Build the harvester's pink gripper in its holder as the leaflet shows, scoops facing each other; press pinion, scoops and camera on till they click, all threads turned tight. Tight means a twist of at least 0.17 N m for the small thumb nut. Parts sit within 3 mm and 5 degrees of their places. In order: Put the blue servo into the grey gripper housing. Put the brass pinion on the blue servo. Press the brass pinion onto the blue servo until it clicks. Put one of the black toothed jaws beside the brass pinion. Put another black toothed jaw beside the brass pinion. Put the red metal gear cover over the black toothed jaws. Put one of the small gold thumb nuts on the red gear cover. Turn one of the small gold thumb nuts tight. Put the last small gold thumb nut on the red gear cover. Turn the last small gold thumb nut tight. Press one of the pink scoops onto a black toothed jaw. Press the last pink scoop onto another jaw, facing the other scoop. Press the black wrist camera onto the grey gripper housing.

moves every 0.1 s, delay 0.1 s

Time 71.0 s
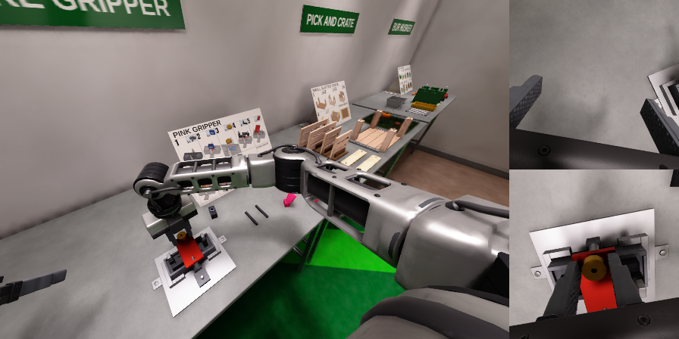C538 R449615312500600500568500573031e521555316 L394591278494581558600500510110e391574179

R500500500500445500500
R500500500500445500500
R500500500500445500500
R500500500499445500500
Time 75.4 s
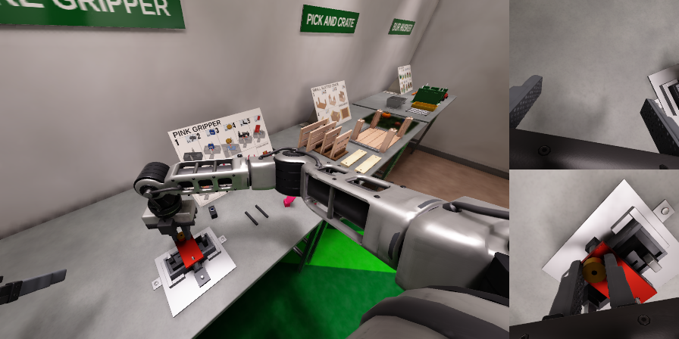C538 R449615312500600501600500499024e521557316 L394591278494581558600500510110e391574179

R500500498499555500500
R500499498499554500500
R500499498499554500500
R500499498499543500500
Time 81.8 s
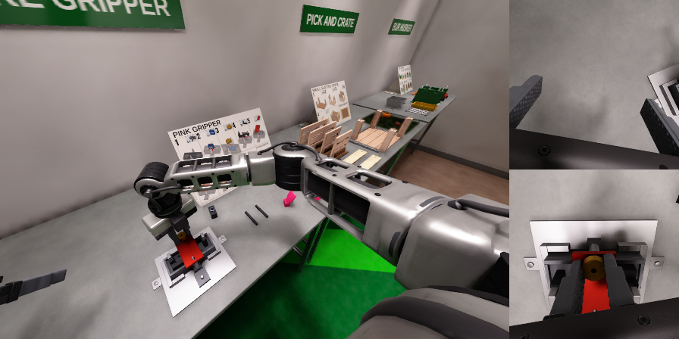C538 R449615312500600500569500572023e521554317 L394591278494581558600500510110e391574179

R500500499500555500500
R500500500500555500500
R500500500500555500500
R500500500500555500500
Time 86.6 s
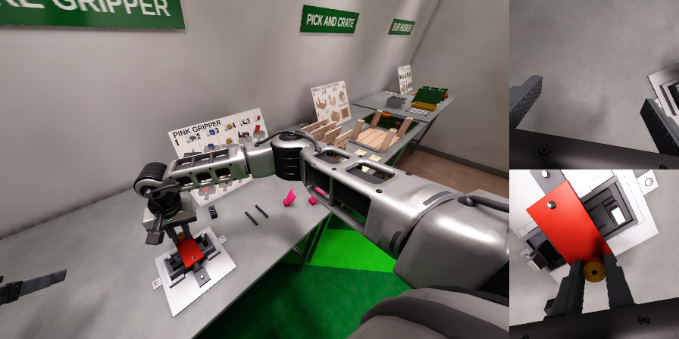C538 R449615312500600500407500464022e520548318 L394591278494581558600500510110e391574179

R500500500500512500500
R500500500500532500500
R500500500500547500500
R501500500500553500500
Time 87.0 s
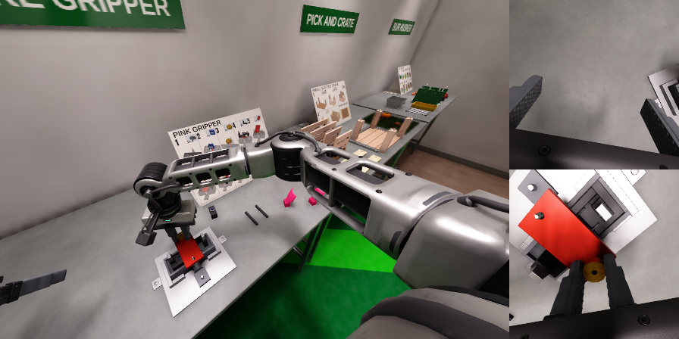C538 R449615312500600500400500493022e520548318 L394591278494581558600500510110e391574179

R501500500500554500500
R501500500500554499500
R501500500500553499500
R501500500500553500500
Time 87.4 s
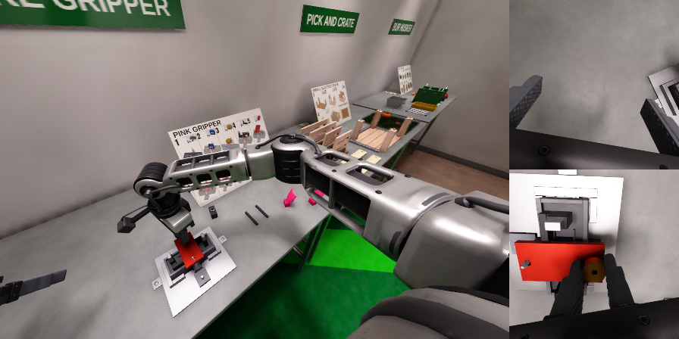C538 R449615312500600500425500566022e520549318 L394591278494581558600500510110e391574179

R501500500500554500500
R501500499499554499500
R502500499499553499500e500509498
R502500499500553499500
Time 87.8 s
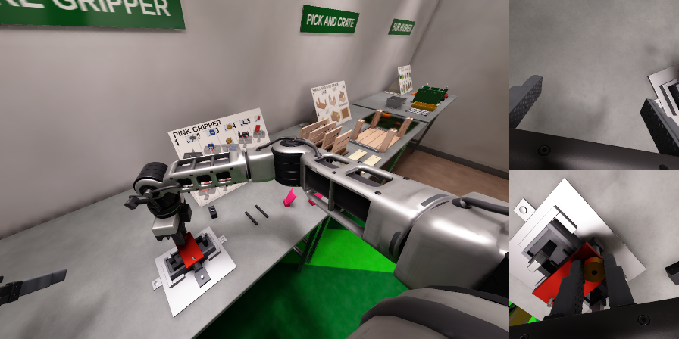C538 R449615312500600500494500600022e521551317 L394591278494581558600500510110e391574179

R502500499500554499500
R502500499499554499500
R501500498499553500500
R501500498500553499500
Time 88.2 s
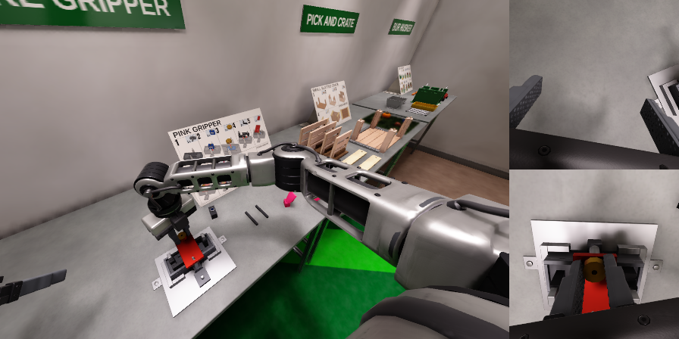C538 R449615312500600500566500575022e521554316 L394591278494581558600500510110e391574179

R501500498500553499500
R501500498499553500500
R501500498499553500500
R501500498499554500500
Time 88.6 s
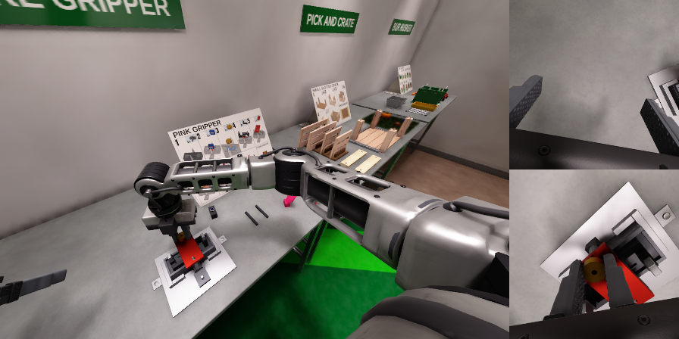C538 R449615313500600500600500507022e521557316 L394591278494581558600500510110e391574179

R500500497499554499500
R500500497499553500500
R500499498500553500500
R500499498500553500500
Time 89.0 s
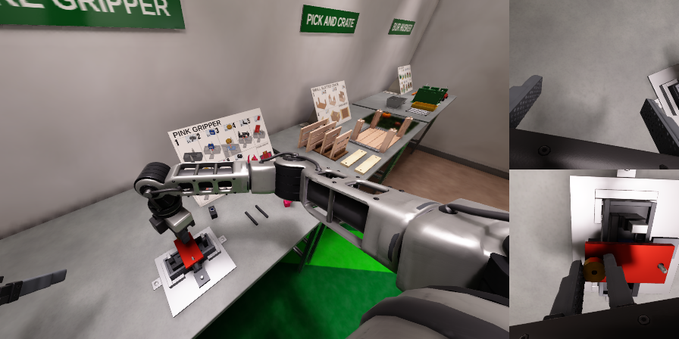C538 R449615312500600500575500434022e521560315 L394591278494581558600500510110e391574179

R500499498500542500500
R500500499499521500500
hold
hold
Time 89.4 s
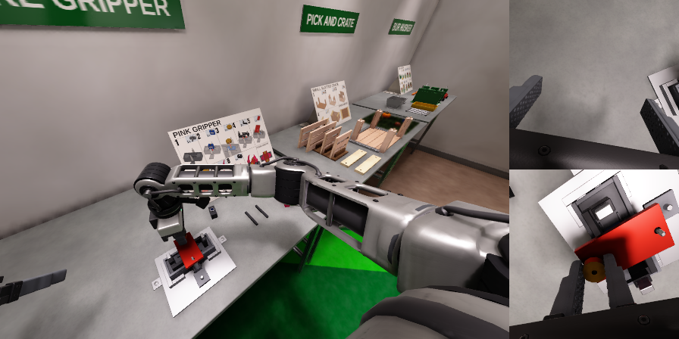C538 R449615312500600500536500407022e521562314 L394591278494581558600500510110e391574179

R500499499500500500510
R500499499500500500509
hold
hold
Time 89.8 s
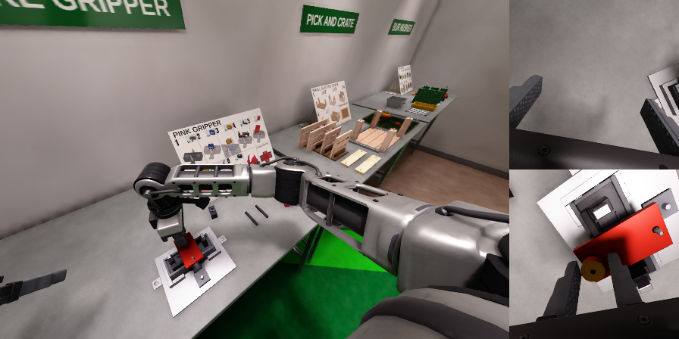C538 R449615312500600500536500407031e521562314 L394591278494581559600500510110e391574179

R500500500500496500500
R500500500500478500500
R500500500500458500500
R500500500500448500500
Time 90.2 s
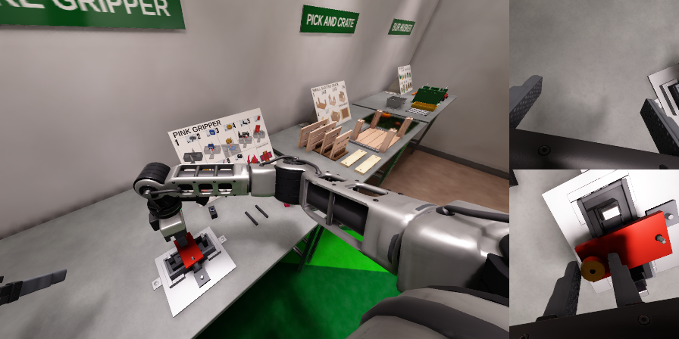C538 R449615312500600500555500417031e521562314 L394591278494581558600500510110e391574179

R500500500500447500500
R500500500500447500500
R500500501500447500500
R500500500500447500500
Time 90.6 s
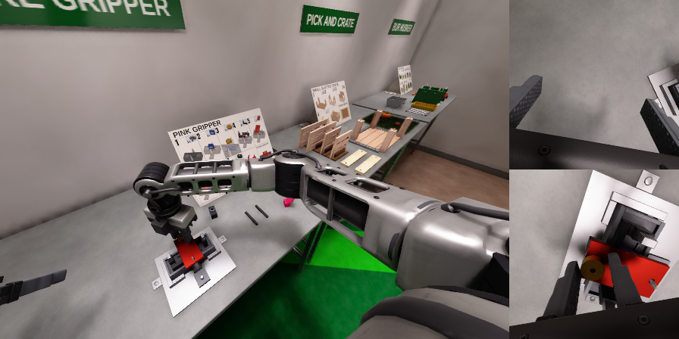C538 R449615312500600500598500479031e521558315 L394591278494581558600500510110e391574179

R500500500500447500500
R500500500500446500500
R500500500500446500500
R500500500499447500500
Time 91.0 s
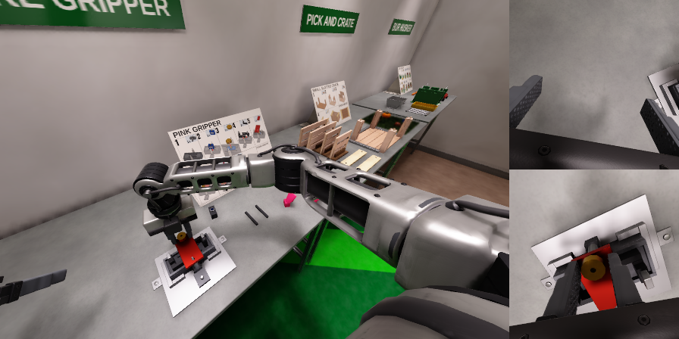C538 R449615312500600500584500555031e521555316 L394591278494581558600500510110e391574179

R500500500499447501500
R500500500500446501500
R500500500500446500500
R500500500500447500500
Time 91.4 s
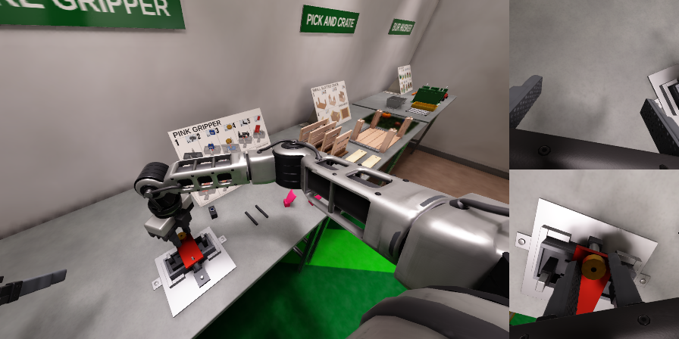C538 R449615312500600500520500598031e521553317 L394591278494581558600500510110e391574179

R500500500500447500500
R500500500500447501500
R500500500500447501500
R500500500500447500500
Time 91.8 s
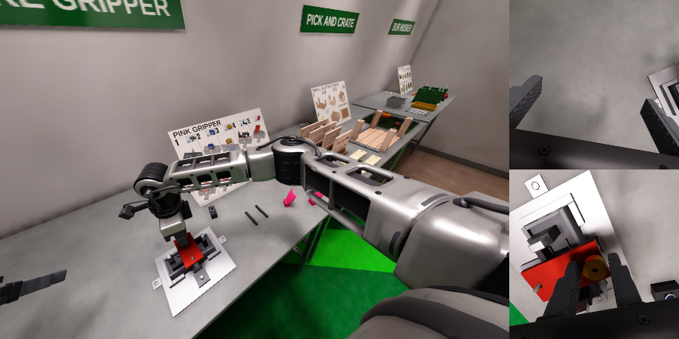C538 R449615312500600500438500578031e521550318 L394591278494581558600500510110e391574179

R500500500500446500500
R500500500500446500500
R500499500500447500500
R500500500500447500500
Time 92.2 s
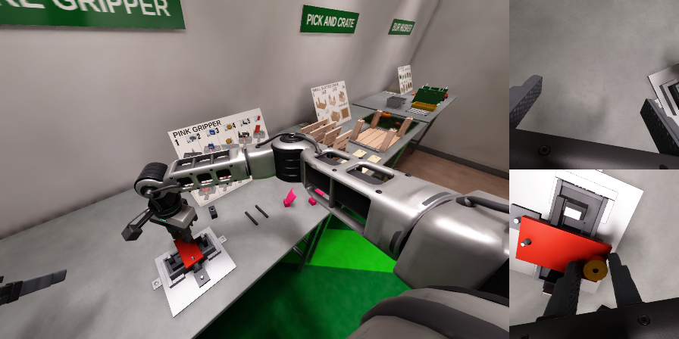C538 R449615312500600500401500511031e520548318 L394591278494581558600500510110e391574179

R500500500500450500500
R500500500500468500500
R500500500500488500500
R500500500
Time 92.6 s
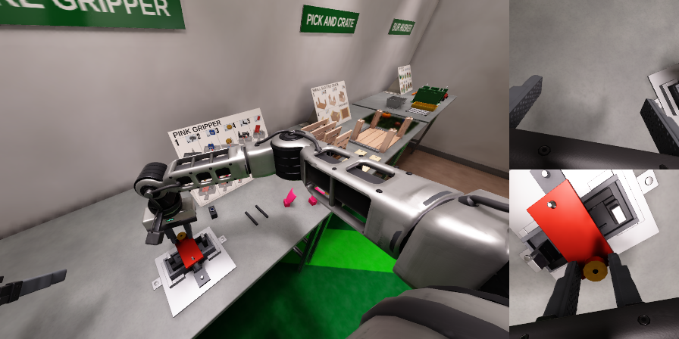C538 R449615312500600500407500464031e520547318 L394591278494581558600500510110e391574179

R500500500500500500484
hold
hold
hold
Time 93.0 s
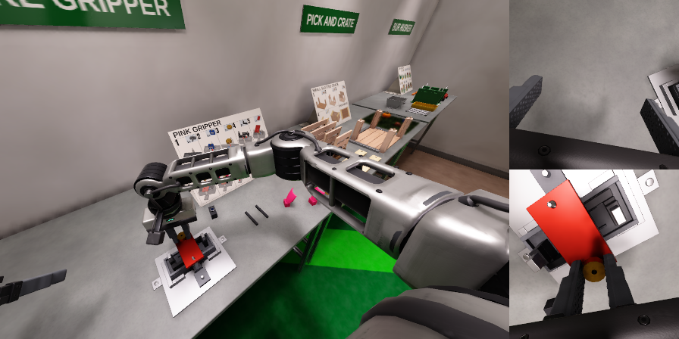C538 R449615312500600500407500463022e520547318 L394591278494581558600500510110e391574179

R500500500500504500500
R500500500500522500500
R500500500500542500500
R500500500500552500500
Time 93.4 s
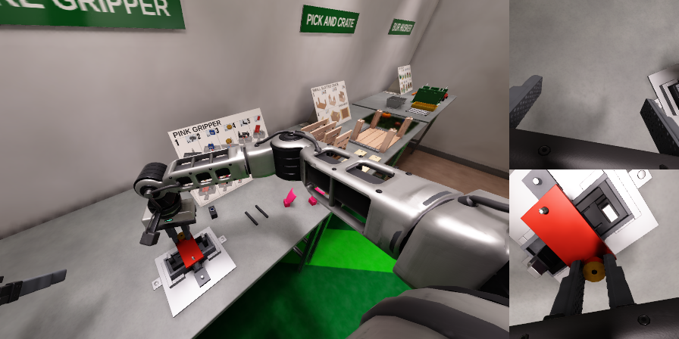C538 R449615312500600500401500484022e520548318 L394591278494581558600500510110e391574179

R500500500500553500500
R501500500500553500500
R501500500500553500500
R501500500500554500500
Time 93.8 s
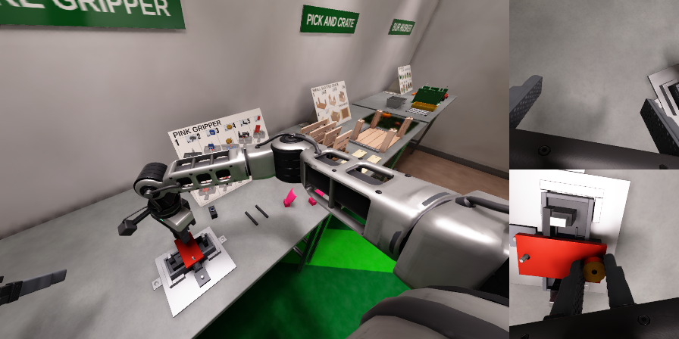C538 R449615312500600500419500558022e520549318 L394591278494581558600500510110e391574179

R501500500500554499500
R501500499499553499500e501509498
R501500499499553500500
R501500499500554500500
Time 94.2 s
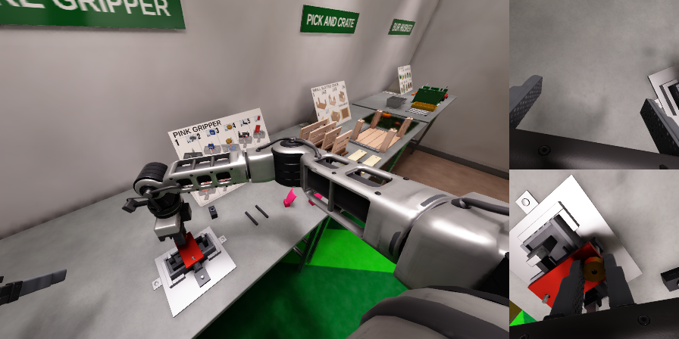C538 R449615312500600500484500599022e521551317 L394591278494581558600500510110e391574179

R502500499500554499500
R502500499500553499500
R501500498499553499500
R501500498499553499500
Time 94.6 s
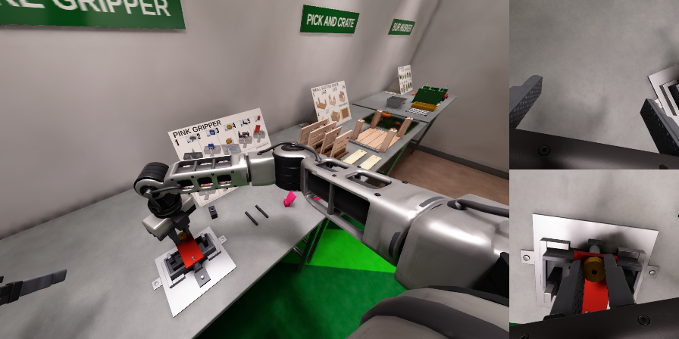C538 R449615312500600500558500581022e521554317 L394591278494581558600500510110e391574179

R501500498500553499500
R501499498500553500500
R501499498499554500500
R501500498499554500500
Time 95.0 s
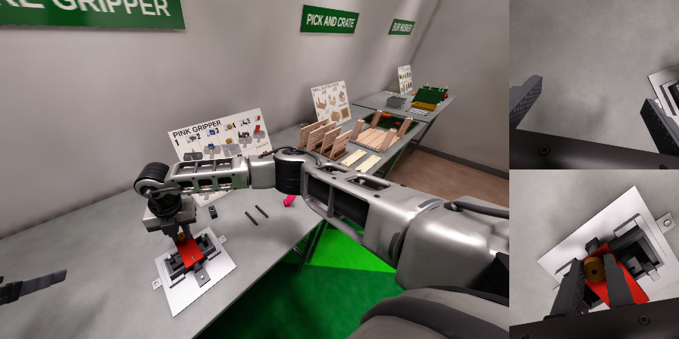C538 R449615312500600500599500516022e521556316 L394591278494581558600500510110e391574179

R500500498499553499500
R500500498499553499500
R500499498500553500500
R500499498500553500500
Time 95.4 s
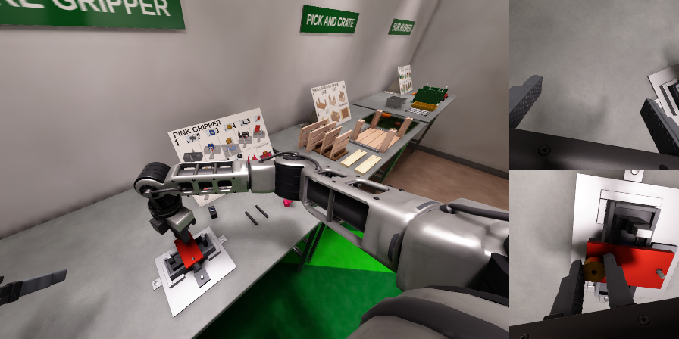C538 R449615312500600500581500441022e521559315 L394591278494581558600500510110e391574179

R500499498500550500500
R500500499499532500500
hold
R500499499
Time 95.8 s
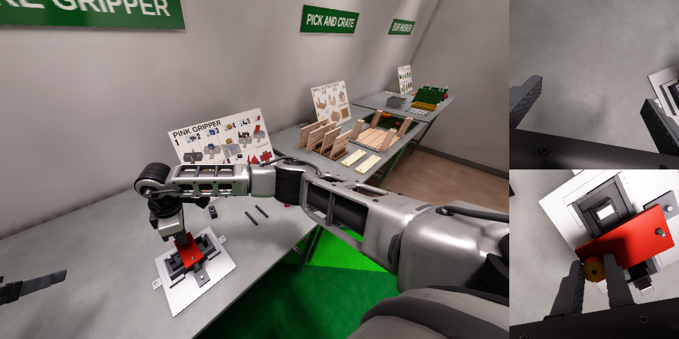C538 R449615312500600500536500407022e521562314 L394591278494581558600500510110e391574179

R500499499500500500500
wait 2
R500499499500500500510
R500499499500500500509
hold
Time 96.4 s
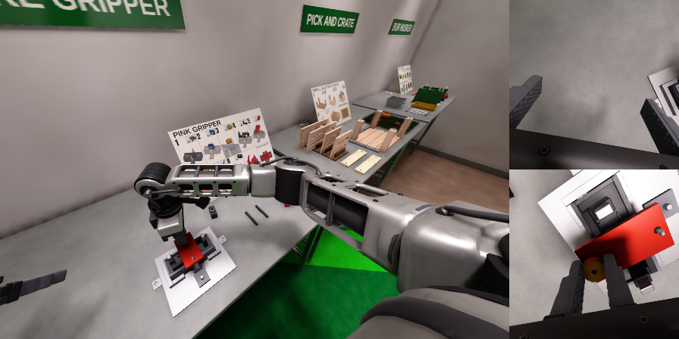C538 R449615312500600500536500407027e521562314 L394591278494581558600500510110e391574179

hold
R500500500500496500500
R500500500500478500500
R500500500500458500500
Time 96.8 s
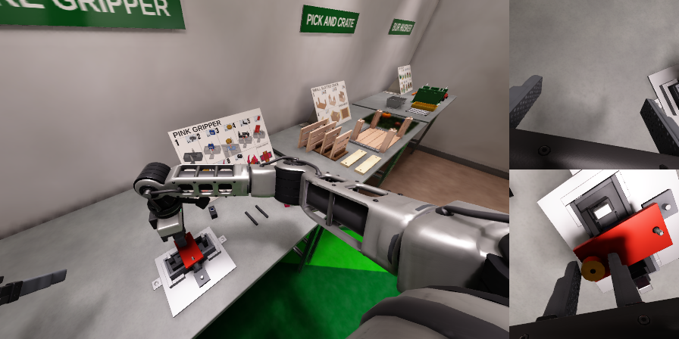C538 R449615312500600500538500407031e521562314 L394591278494581558600500510110e391574179

R500500501500449500500
R500500501500447500500
R500500500500446500500
R500500500500446500500
